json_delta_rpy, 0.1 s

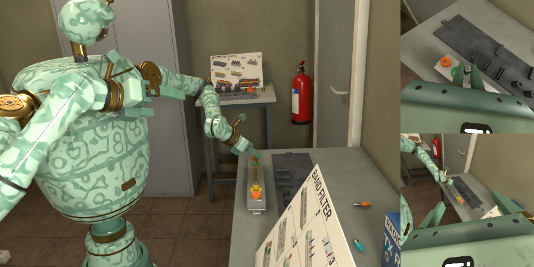R 377 -51 1277, 24 90 -36, 90 -8 42, 110. L 374 447 944, 46 59 -67, 79 -61 1, 15. Camera 879 -628 1469, -54 77 -34, 83 54 -10

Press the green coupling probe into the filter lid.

{"left": {"position": {"x": -3.1, "y": 2.7, "z": -0.2}, "rotation": {"roll": 0.1, "pitch": -0.1, "yaw": 0.8}, "grip": 0.00}}
